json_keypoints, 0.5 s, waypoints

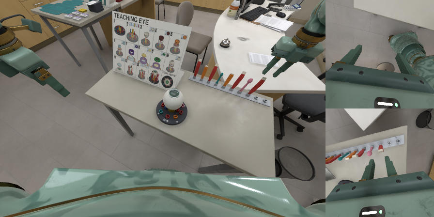R 541 -435 169, 0 -1 -100, -41 -91 0, 29. L 383 361 220, -1 0 -100, -42 -91 1, 96. Base. Camera 159 4 478, 52 2 -86, 4 -100 0
{"right": {"points": [540.5, -434.5, 288.7, 550.9, -412.6, 168.6, 530.8, -457.8, 168.8]}, "left": {"points": [383.6, 361.1, 340.2, 358.5, 308.0, 220.6, 406.6, 413.5, 219.8]}, "base": [0.0, 0.0, 0.000]}

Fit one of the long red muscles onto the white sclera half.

{"right": {"points": [538.2, -441.6, 211.8, 548.5, -419.1, 91.8, 528.0, -464.2, 91.8]}, "left": {"points": [383.6, 360.0, 340.6, 358.4, 306.9, 220.9, 406.5, 412.4, 220.2]}}
